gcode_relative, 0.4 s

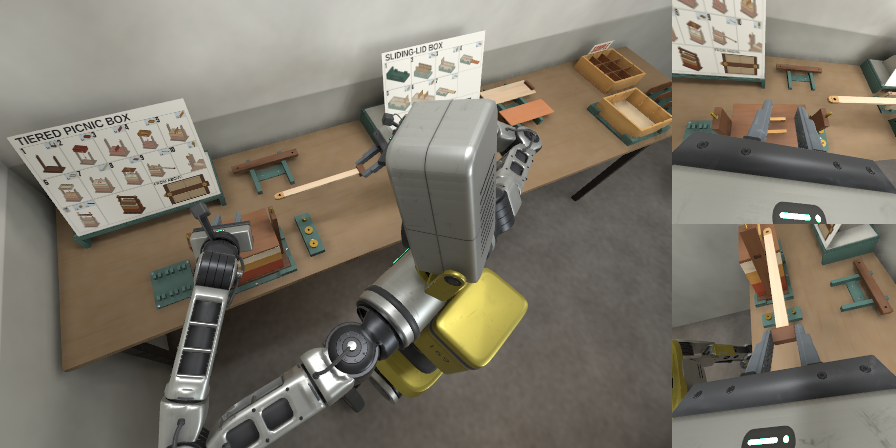R 375 -166 247, 28 74 -62, 94 -35 1, 31. L 444 219 312, 70 -44 -57, -53 -85 0, 32. Base. Camera 38 321 958, 32 -37 -87, -69 -72 6

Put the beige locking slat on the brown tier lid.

T1 G91 G1 X-35.4 Y13.2 Z-45.3 A0.0 B0.0 C0.2 S0.0
